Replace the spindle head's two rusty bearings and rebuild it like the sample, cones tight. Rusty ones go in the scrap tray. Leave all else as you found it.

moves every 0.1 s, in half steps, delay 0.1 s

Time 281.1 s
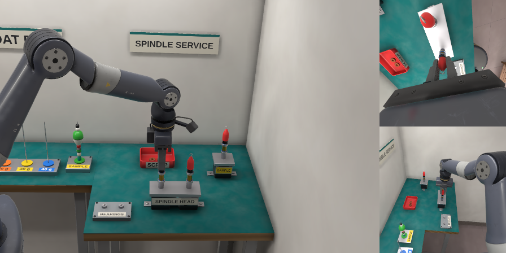C528 R490693547500600500498500400019e425596509

R504502498498610499500
R502502497498610499500
R502502497497610501500
R502502497497608501500
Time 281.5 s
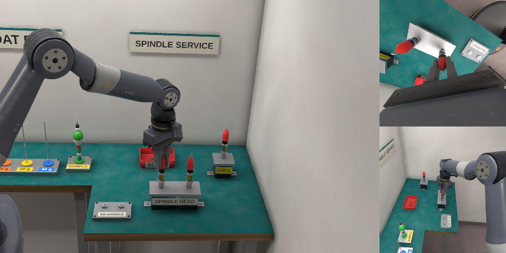C528 R490693547500600501425501434019e425596509

R502502497497610501500
R502502497497610501500
R500502496497610501500
R500502496497610501500
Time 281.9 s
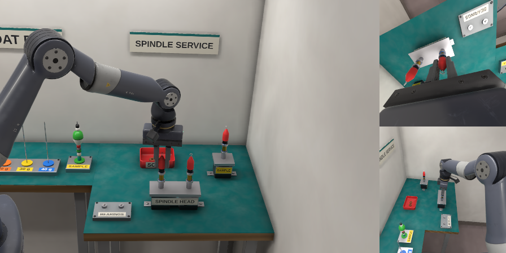C528 R490693547500600501401500511019e425596509

R500502496497604501500
R499502497497564501500
R499502497500522500500
hold
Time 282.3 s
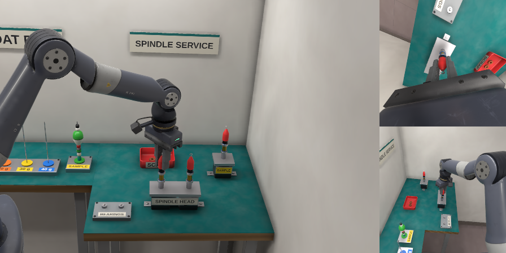C528 R490693547500600500430500572019e425596509

hold
R499500497500484500510
R499500497500462500509
R499498497500432500500
